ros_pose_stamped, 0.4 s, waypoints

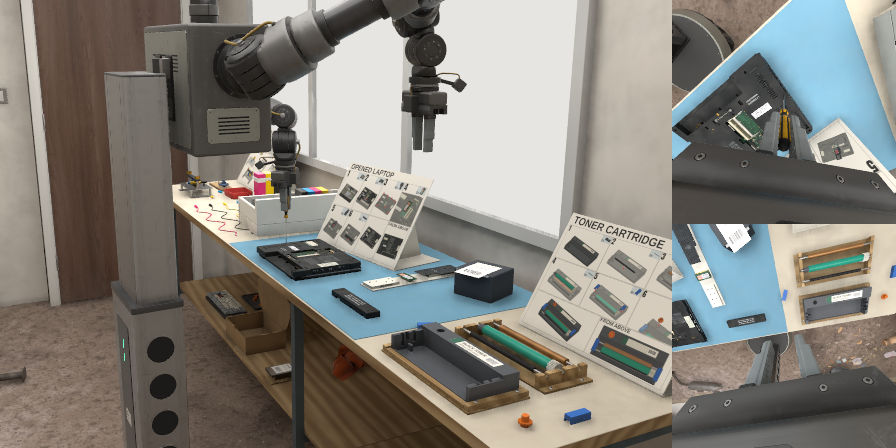R 449 -290 1241, 0 0 -100, -1 -100 0, 30. L 454 457 957, 0 0 -100, 78 63 0, 14. Base. Camera -498 -1609 1457, 47 85 -24, 88 -48 0
right_pose: {position: {x: 0.4491, y: -0.2904, z: 1.2413}, orientation: {x: 1.000, y: -0.003, z: 0.001, w: 0.001}}
right_gripper: {position: 0.0299}
left_pose: {position: {x: 0.4540, y: 0.4567, z: 0.9566}, orientation: {x: 0.432, y: 0.902, z: 0.001, w: 0.001}}
left_gripper: {position: 0.0136}
base: {forward: 0.0000, left: 0.0000, turn_left: 0.000}

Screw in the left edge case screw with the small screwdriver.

right_pose: {position: {x: 0.4491, y: -0.2903, z: 1.2414}, orientation: {x: 1.000, y: -0.003, z: 0.001, w: 0.000}}
left_pose: {position: {x: 0.4551, y: 0.4579, z: 0.9553}, orientation: {x: -0.014, y: 1.000, z: -0.003, w: 0.000}}
left_gripper: {position: 0.0000}
